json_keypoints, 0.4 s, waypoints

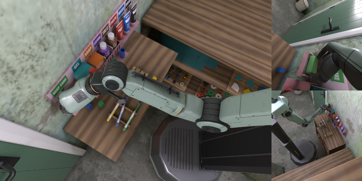R 724 -57 960, 44 -35 -82, 63 77 1, 45, tips 20 12 149, 20 99 150, 8 54 76, -13 51 68. Camera 504 155 1654, -3 -37 -93, -99 -11 7
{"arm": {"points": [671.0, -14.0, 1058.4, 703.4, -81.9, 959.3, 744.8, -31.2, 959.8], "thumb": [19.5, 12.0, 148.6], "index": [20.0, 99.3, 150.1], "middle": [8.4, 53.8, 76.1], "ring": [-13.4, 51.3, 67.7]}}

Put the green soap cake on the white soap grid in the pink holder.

{"arm": {"points": [670.7, -14.1, 1055.0, 708.0, -76.0, 956.0, 739.7, -37.3, 956.3], "thumb": [19.6, 25.0, 147.6], "index": [20.6, 85.8, 149.0], "middle": [8.4, 53.8, 76.0], "ring": [-13.4, 50.5, 68.2]}}
